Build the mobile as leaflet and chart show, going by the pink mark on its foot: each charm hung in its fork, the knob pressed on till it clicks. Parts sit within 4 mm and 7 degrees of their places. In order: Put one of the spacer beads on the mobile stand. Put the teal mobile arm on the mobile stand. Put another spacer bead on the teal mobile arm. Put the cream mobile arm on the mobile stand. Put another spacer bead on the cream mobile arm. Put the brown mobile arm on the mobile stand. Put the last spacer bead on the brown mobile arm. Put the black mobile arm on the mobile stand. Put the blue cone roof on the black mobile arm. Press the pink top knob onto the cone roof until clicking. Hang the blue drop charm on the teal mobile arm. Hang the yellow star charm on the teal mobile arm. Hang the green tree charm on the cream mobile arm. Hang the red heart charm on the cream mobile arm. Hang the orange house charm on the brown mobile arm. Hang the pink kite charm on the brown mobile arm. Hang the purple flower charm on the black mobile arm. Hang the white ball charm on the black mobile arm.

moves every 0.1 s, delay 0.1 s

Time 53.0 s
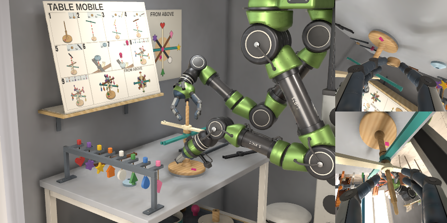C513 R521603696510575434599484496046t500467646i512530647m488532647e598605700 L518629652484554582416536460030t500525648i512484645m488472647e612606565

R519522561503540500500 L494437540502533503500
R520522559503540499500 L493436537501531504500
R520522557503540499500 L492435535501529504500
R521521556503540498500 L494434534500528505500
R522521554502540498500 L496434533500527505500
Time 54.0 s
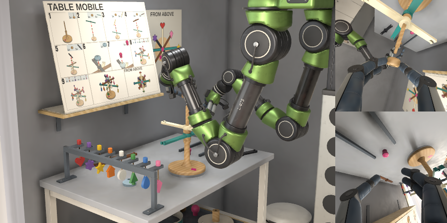C513 R538622748447579470529483406046t500467646i512530647m488531647e626616694 L518577685548558566413524543030t500525648i512484645m488472647e546612612

R528520554500539497500 L504512502500502500500
R525519550500535498500
R520516542500528499500 L500501499
R514511528500519499500
R507505515501510499500
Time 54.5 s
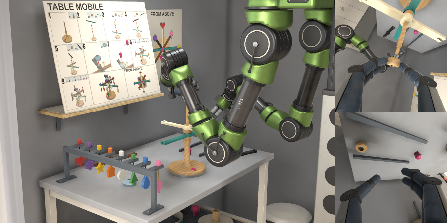C513 R549630772441580501474482405046t500467646i512530647m488531647e629616694 L520580687552559562415523548030t500525648i512484645m488472647e547612612

hold
R501499500501501500500
hold
hold
hold
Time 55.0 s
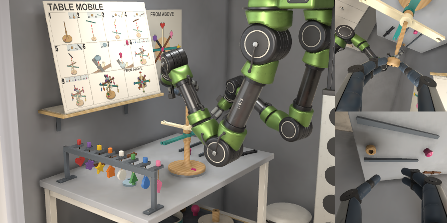C513 R551632776441581507466483408046t500467646i512530647m488531647e629616694 L520580687551559562415523548030t500525648i512484645m488472647e547612612

hold
hold
R500499498
R499499498
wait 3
L500501498501500501500
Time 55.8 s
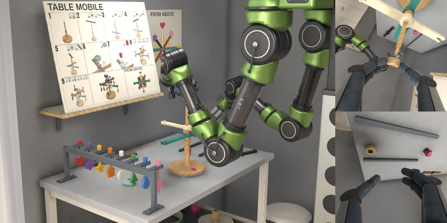C513 R551632775441581507466483408046t500467646i512530647m488531647e629616694 L520580687551559562415523548030t500525648i512484645m488472647e547612612

L500503497503500502500
L500507497503500502500
L501510497502500502500
L501512498
L501513499
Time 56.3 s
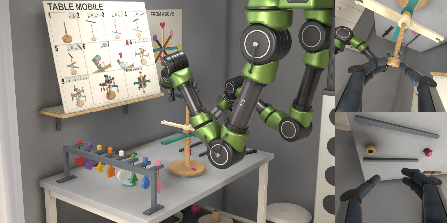C513 R551632775441581507466483408046t500467646i512530647m488531647e629616694 L520582686550558564415520549030t500525648i512484645m488472647e549614610

L500513499
L500513499
L501515499
L501518499
L501524499
